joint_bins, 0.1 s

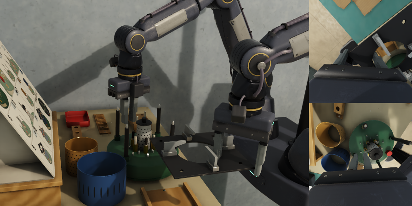R joints -36 43 -26 79 -2 67 83, 520 -78 157, 0 0 -100, -91 -41 1, 16. L joints -24 4 -23 115 -20 64 57, 358 253 181, -1 0 -100, 72 -69 0, 75. Torso joints 474. Base. Camera 720 825 546, -27 -90 -35, -96 27 5

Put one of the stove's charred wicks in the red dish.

121 125 124 134 130 127 145 38 128 128 128 128 128 128 128 151 128 128 128 128
